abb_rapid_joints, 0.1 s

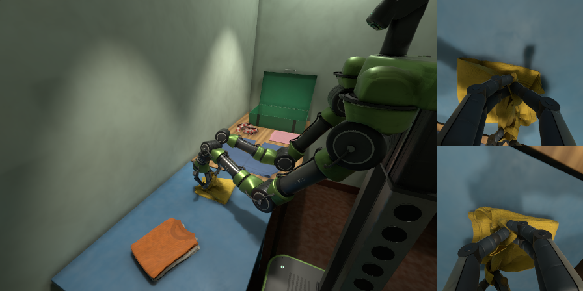R joints -8 24 86 11 -79 169, 630 -113 65, -16 2 -99, -92 -37 14, 0, tips 0 -9 143, 12 3 147, -12 3 146. L joints -22 29 79 -12 -79 -157, 630 16 65, -15 0 -99, 99 2 -15, 0, tips 0 8 144, 12 -4 147, -12 -3 147. Torso joints 579. Base. Camera 210 761 742, 37 -81 -46, -90 -43 2
T_ROB_R: MoveAbsJ [-8.4,24.3,85.8,10.7,-79.5,169.3], vmax, fine, tool0;
T_ROB_R: g_MoveTo 0.0;
T_ROB_R: Set_thumb [0.0,-9.4,143.3];
T_ROB_R: Set_index [11.5,2.6,146.9];
T_ROB_R: Set_middle [-11.5,2.6,145.8];
T_ROB_L: MoveAbsJ [-22.1,28.6,79.1,-12.5,-78.6,-157.3], vmax, fine, tool0;
T_ROB_L: g_MoveTo 0.0;
T_ROB_L: Set_thumb [0.0,8.1,144.4];
T_ROB_L: Set_index [11.5,-4.0,146.6];
T_ROB_L: Set_middle [-11.5,-3.4,146.7];
Set_torso [578.9];
Set_base [0.0,0.0,0.0];

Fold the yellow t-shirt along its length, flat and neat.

T_ROB_R: MoveAbsJ [-8.5,24.0,86.9,10.6,-80.2,169.5], vmax, fine, tool0;
T_ROB_R: Set_thumb [0.0,14.3,129.5];
T_ROB_R: Set_index [11.5,-20.1,133.6];
T_ROB_R: Set_middle [-11.5,-16.2,135.1];
T_ROB_L: MoveAbsJ [-22.2,28.4,80.0,-12.5,-79.3,-157.4], vmax, fine, tool0;
T_ROB_L: Set_thumb [0.0,-18.1,128.7];
T_ROB_L: Set_index [11.5,17.7,134.0];
T_ROB_L: Set_middle [-11.5,18.7,134.2];
